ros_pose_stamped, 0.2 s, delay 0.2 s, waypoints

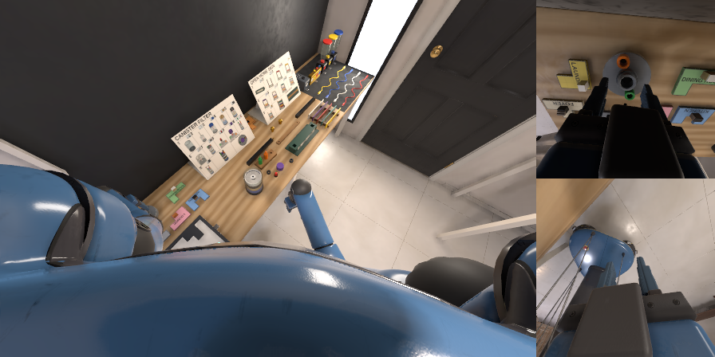R 385 -80 102, 0 0 -100, 54 -84 0, 40. L 271 675 80, 0 0 -100, 79 -61 0, 60. Base. Camera 93 8 947, 46 6 -89, 13 -99 0
right_pose: {position: {x: 0.3853, y: -0.0797, z: 0.1020}, orientation: {x: -0.959, y: -0.284, z: 0.001, w: 0.000}}
right_gripper: {position: 0.0396}
left_pose: {position: {x: 0.2705, y: 0.6751, z: 0.0796}, orientation: {x: 0.897, y: 0.443, z: 0.002, w: 0.001}}
left_gripper: {position: 0.0596}
base: {forward: 0.0000, left: 0.0000, turn_left: 0.000}

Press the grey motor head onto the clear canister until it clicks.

right_pose: {position: {x: 0.3854, y: -0.0796, z: 0.1011}, orientation: {x: -0.959, y: -0.284, z: -0.001, w: 0.002}}
left_pose: {position: {x: 0.2731, y: 0.6741, z: 0.0444}, orientation: {x: 0.897, y: 0.442, z: 0.002, w: -0.001}}
base: {forward: 0.0000, left: 0.0002, turn_left: -0.001}
